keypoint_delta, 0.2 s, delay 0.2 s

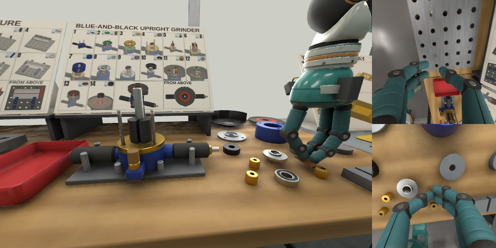R 229 120 228, 3 100 -1, 100 -3 1, 0, tips 0 -9 144, 12 5 146, -12 5 146. L -479 -47 132, 0 100 0, 7 0 100, 19, tips 0 19 145, 12 -18 146, -12 -18 147. Base. Head -6 16. Camera 147, 0 27 96, 100 0 0

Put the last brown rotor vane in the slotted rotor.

R501497501500499501500499501t500502499i500499499m500499500 L500500500500500504500500495t500501500i500499500m500500500 B500500500
